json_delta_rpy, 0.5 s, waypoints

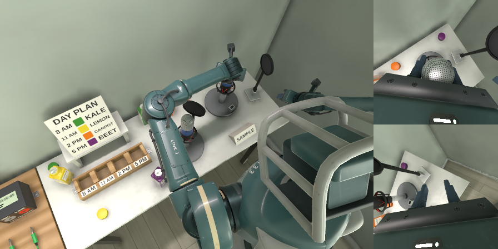R 416 -282 149, 58 -8 -81, -52 -81 -28, 41. L 560 -71 204, 46 -28 -84, -51 -86 0, 47. Base. Camera 3 292 1040, 41 -14 -90, -28 -96 2

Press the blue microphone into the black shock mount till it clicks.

{"right": {"position": {"x": 2.2, "y": -0.1, "z": -1.3}, "rotation": {"roll": 0.0, "pitch": 0.2, "yaw": 0.0}}, "left": {"position": {"x": 0.0, "y": 2.4, "z": -15.6}, "rotation": {"roll": 0.6, "pitch": 1.2, "yaw": 0.2}, "grip": 0.34}}
